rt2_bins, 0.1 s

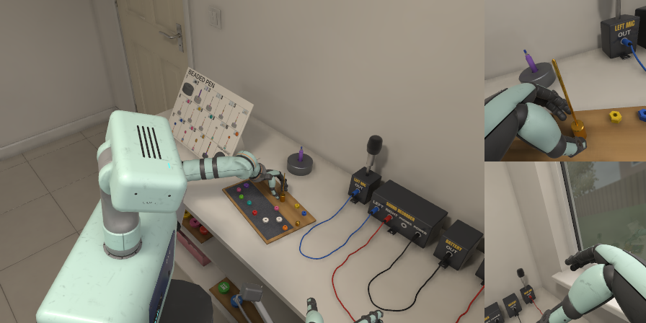R 434 -111 438, 36 82 -44, 93 -30 21, 81, tips 13 -10 103, 18 89 104, 3 90 105. L 343 577 43, 42 -21 -88, -43 -90 0, 35, tips 13 -15 104, 20 -63 105, 5 -63 105. Base. Camera 318 -456 981, -8 78 -62, 99 10 0

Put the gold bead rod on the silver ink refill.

0 128 128 128 128 128 128 0 128 128 128 128 128 128 128 128 128 129 127 125 128 128 128 145 128 128 128 128 128 128 128 128 128 128 128 128
